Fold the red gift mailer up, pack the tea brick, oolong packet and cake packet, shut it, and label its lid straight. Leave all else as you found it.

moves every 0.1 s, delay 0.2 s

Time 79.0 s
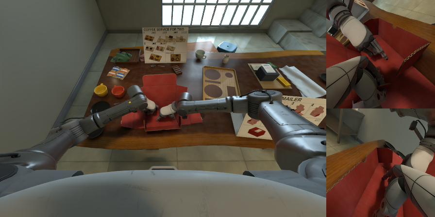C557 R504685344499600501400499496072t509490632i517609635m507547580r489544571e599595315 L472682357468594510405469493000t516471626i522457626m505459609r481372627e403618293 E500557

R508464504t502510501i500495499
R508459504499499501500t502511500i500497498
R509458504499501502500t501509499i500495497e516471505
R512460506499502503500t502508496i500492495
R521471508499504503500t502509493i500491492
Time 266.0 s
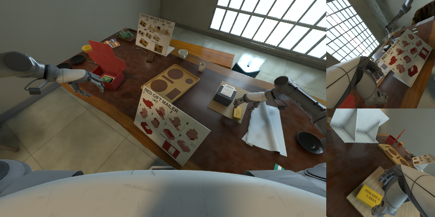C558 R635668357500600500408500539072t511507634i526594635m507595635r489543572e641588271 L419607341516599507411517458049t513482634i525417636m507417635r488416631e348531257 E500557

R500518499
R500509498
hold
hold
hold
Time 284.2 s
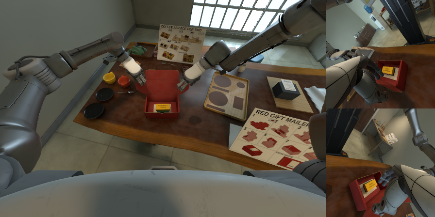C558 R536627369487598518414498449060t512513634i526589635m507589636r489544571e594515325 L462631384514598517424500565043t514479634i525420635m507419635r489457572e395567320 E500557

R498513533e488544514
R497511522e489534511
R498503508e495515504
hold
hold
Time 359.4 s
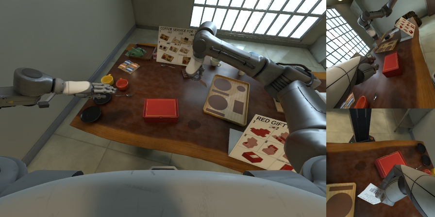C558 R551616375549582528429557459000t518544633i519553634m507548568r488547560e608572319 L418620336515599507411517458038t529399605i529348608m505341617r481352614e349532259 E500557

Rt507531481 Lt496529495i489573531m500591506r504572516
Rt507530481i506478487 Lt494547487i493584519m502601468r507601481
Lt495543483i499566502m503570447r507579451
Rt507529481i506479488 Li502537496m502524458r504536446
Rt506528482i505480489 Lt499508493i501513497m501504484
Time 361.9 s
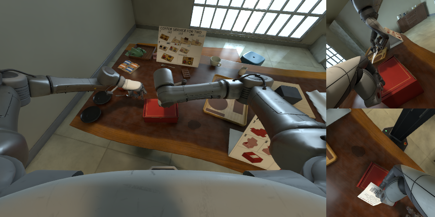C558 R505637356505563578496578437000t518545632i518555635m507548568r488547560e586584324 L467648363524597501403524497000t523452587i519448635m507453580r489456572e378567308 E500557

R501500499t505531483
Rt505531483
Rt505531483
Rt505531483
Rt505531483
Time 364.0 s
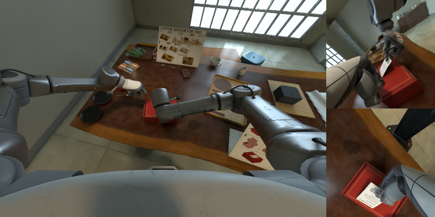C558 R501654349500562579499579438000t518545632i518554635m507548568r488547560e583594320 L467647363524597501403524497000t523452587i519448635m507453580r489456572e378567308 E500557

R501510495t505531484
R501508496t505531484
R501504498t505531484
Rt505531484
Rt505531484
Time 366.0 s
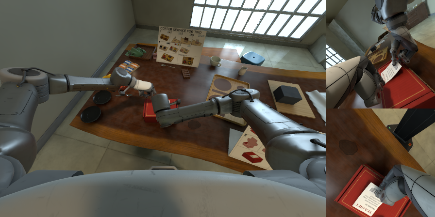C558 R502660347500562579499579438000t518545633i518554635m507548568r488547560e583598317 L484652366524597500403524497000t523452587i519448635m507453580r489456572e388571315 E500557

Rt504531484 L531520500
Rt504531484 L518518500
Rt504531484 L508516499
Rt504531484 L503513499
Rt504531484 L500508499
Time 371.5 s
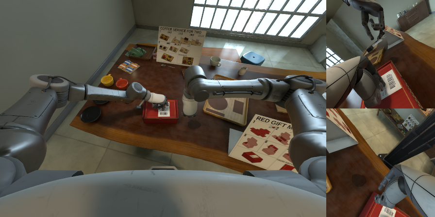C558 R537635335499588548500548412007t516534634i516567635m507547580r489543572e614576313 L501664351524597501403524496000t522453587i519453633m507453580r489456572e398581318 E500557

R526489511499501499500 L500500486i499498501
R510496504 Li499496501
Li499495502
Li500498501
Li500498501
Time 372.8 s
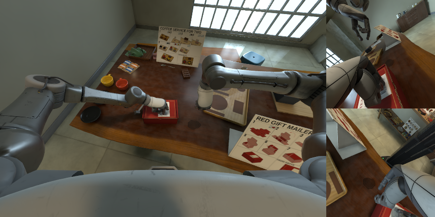C558 R551630341500588547500547412007t516534634i517567635m507547580r489543572e626566306 L501664345524597501403524497000t522452587i519449634m507453580r489456572e395580316 E500557

Rt499492500i500507500 L519499499i499495502
Rt499490500i500510500 L523499504i499496501
Rt498489500i499511500 L516499513i500498501
Rt498489500i499512500 L508500522i500501500
Rt498489500i500512500 L504501529i499497501
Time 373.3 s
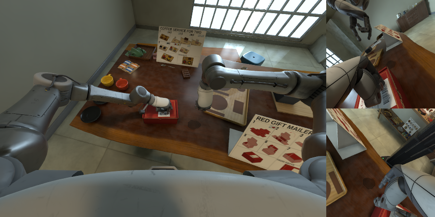C558 R551630341500588547500547412019t515526634i517575635m507547580r489543572e626566306 L508664346524597501403524497000t523452587i518447635m507453580r489456572e400580319 E500557

Rt498489500i500511500 L502502532i499500500
Rt498489500i500511500 L500502532
R500500500t499491500i500508500 L497502529
L493503524
L488503517i500501500
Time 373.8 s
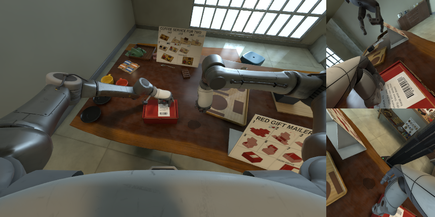C558 R551630341500588547500547412045t512509634i516593635m507547580r489543572e626566306 L510664362525597500403525497000t523452587i518448635m507453580r489456572e408582322 E500557

L482504510
L477504506
L473504503i501505499
L473504499
L477504496i501507498
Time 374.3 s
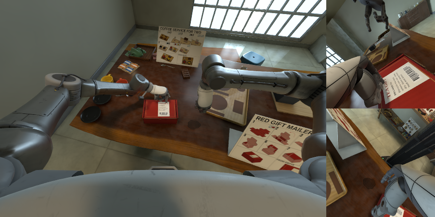C558 R551630341500588547500547412050t511505634i516596635m507547580r489543572e626566306 L502663368525597501403525497000t523452587i517442636m507453580r489456572e407583322 E500557

L483504491i501508497
L487504486i501509497
L490503481
L493503478i501505498
L495503474
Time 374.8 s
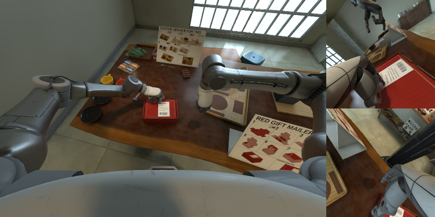C558 R551630341500588547500547412050t511505634i516596635m507547580r489543572e626566306 L494664365525597501403525496000t522452587i519450634m507453580r489456572e399582318 E500557

L497502470
L501501466i500503499
L506500462i500502499
L506500468
L504499483i500500499
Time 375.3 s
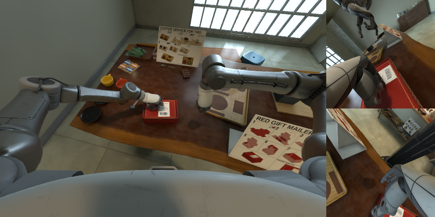C558 R551630341500588547500547412050t511505634i516596635m507547580r489543572e626566306 L493664351524597501403524496000t522453587i519453633m507453580r489456572e392580314 E500557

Li500499501
Li500498501
hold
L498493499i499495502
L497482498
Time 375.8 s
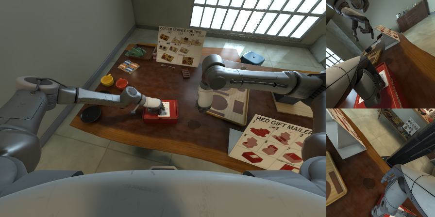C558 R551630341500588547500547412050t511505634i516596635m507547580r489543572e626566306 L495664344524597501403524497000t522453587i519452633m507453580r489456572e390579314 E500557

L489471495
L478467492i500499500
L466468490
L457471489
L452475490
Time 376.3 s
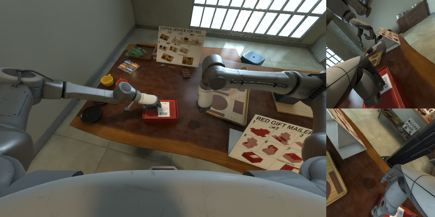C558 R551630341500588547500547412050t511505634i516596635m507547580r489543572e626566306 L488652342524597501403524497000t522452587i519450634m507453580r489456572e384570313 E500557

L450477490i499498501
L450477491
L450478493
L449479494
L448481495
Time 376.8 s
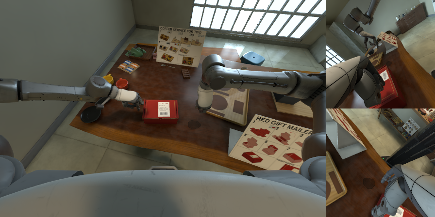C558 R551630341500588547500547412050t511505634i516596635m507547580r489543572e626566306 L463639338524597502403524497000t523452587i519449634m507453580r489456572e366557297 E500557

L459485496
L480493498
L495499499
hold
hold
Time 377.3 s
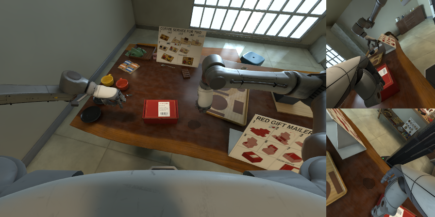C558 R551630341500588547500547412050t511505634i516596635m507547580r489543572e627566307 L444632337525597501403525497000t523452587i519449634m507453580r489456572e356549283 E500557

hold
Li500499500
Lt499500508i499491502m500500504r500500501
L501499499t496507530i500471505m499495524r500502514
Lt491531545i501453503m499471547r499492539
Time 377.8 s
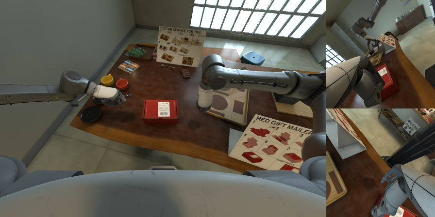C558 R551630341500588547500547412050t511505634i516596635m507547580r489543572e626566306 L444632336524597501403524497000t522452587i519448634m507453580r489456572e356549283 E500557

Lt488555537i506453499m500444548r497452557
Lt490550518i506467496m501447530r499433544
Lt495528501i505483496m501462508r501441519
Lt499510498m501482500r502474501
Lr501489498
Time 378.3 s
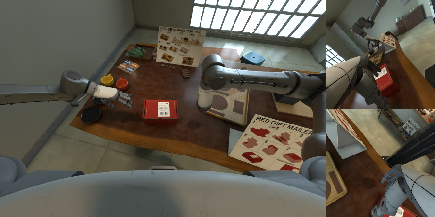C558 R551630341500588547500547412050t511505634i516596635m507547580r489543572e626566306 L444632336524597501403524497093t510504634i523391636m506399636r487405633e356549283 E500557

hold
Lt500501500
Lr500499500
hold
hold
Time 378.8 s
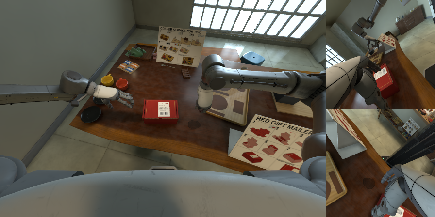C558 R551630341500588547500547412050t511505634i516596635m507547580r489543572e626566306 L444632336524597501403524497104t509510633i524391636m507387635r489387631e356549283 E500557

hold
hold
hold
hold
hold
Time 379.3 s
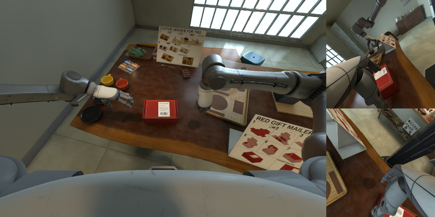C558 R551630341500588547500547412050t511505634i516596635m507547580r489543572e626566306 L444632336524597501403524497104t509510633i524391636m507387635r489387631e356549283 E500557

done
